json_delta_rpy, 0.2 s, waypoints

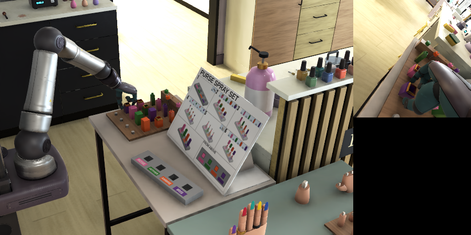R 525 324 43, 0 0 -100, 100 5 0, 23, tips 15 20 124, 15 74 126, 6 44 75, -10 40 66, -22 39 60. Base. Camera -84 -1344 1033, 39 76 -51, 89 -45 1

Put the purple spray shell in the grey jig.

{"arm": {"position": {"x": -0.1, "y": 0.0, "z": -0.5}, "rotation": {"roll": -0.2, "pitch": -0.2, "yaw": 0.4}, "grip": 0.23, "thumb": {"thumb_x": 0.1, "thumb_y": 2.9, "thumb_z": 0.0}, "index": {"index_x": -0.1, "index_y": -3.2, "index_z": 0.0}, "middle": {"middle_x": -0.1, "middle_y": 0.2, "middle_z": -0.4}, "ring": {"ring_x": -0.1, "ring_y": -0.7, "ring_z": 0.6}, "little": {"little_x": 0.9, "little_y": 0.2, "little_z": -0.7}}, "base": {"forward": -0.4, "left": 0.4, "turn_left": 0.0}}
